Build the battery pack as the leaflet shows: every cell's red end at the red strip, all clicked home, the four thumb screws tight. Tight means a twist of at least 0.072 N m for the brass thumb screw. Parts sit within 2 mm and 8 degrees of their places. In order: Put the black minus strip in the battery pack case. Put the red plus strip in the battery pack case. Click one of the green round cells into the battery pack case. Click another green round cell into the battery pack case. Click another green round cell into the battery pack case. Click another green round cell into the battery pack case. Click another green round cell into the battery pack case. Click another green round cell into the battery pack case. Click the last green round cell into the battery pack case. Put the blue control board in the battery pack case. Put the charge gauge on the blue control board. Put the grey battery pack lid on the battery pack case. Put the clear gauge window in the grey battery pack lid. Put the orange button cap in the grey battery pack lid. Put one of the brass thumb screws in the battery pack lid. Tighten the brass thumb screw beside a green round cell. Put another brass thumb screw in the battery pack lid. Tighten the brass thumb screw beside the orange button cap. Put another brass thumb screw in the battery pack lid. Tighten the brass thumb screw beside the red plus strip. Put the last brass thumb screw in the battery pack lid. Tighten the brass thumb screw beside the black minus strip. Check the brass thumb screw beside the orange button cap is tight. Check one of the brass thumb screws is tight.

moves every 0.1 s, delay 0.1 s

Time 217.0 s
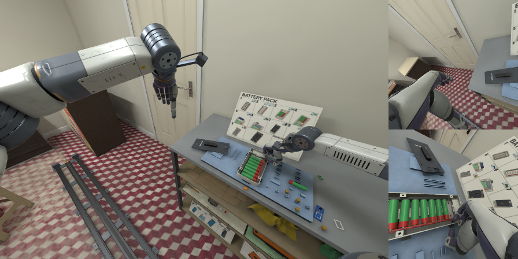C536 R594626357505599489466512593009t518530606i518564608m506544574r490540566l478539559e636555268 L479554361500600500523500403096t515512623i521394624m504394625r487393622l472396602e415525294

R512501484502463502500
R512500484502463502500
R512500485501463502500
R511500485501463502500
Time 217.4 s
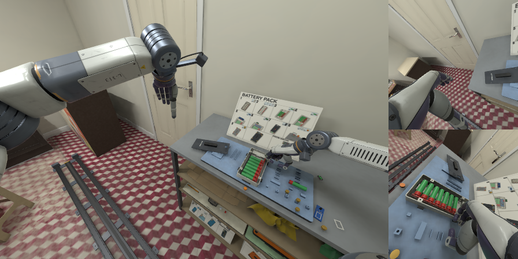C536 R600626350507600495422509562009t518530606i518564608m506544574r490540566l478539559e636552265 L479554361500600500523500403096t515512623i521394624m504394625r487393622l472396602e415525294

R511500485500463502500
R511500484500463502500
R512500484500463502500
R512501484500463502500
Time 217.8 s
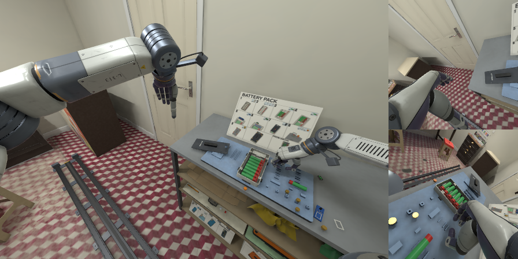C536 R603626345506600499403506524009t518530606i518564608m506544574r490540566l478539559e636555267 L479554361500600500523500403096t515512623i521394624m504394625r487393622l472396602e415525294

R512501485500463502500
R512500485499463502500
R512500485499463502500
R512501485499463501500
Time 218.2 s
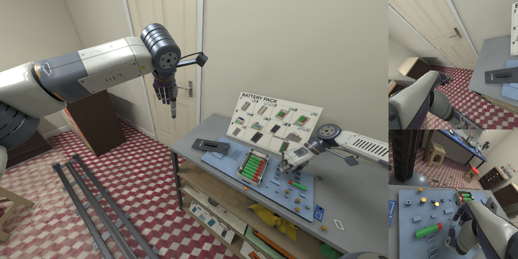C536 R609626339502600501405503469009t518530606i518564608m506544574r490540566l478539559e635559271 L479554361500600500523500403096t515512623i521394624m504394625r487393622l472396602e415525294

R512501485499464501500
R511502486498467501500
R510505488498471500500
R508509491499477500500
